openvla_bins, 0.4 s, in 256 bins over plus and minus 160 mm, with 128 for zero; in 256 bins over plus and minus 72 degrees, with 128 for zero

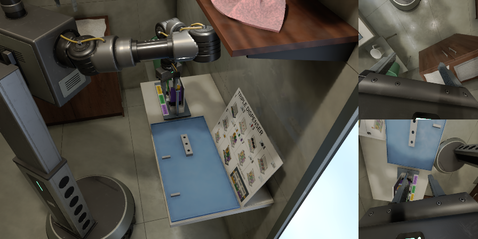R -43 -139 1282, 0 69 72, -80 43 -42, 50. L -598 -600 1513, -1 69 72, -88 -34 32, 110. Camera 1941, 1 -69 -72

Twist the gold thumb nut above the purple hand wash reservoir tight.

124 137 125 128 128 128 116 128 128 128 128 128 128 255
